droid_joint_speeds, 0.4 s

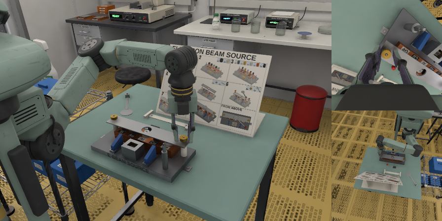R joints -18 110 76 114 66 94 -133, 530 -286 100, 0 0 -100, -55 83 0, 31. Torso joints 617. Base. Camera -97 -651 595, 72 49 -49, 54 -84 -5

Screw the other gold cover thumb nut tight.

[0.00, 0.00, 0.00, 0.00, 0.00, 0.00, -0.01, 0.83, 0.000, 0.000, 0.000, 0.000]
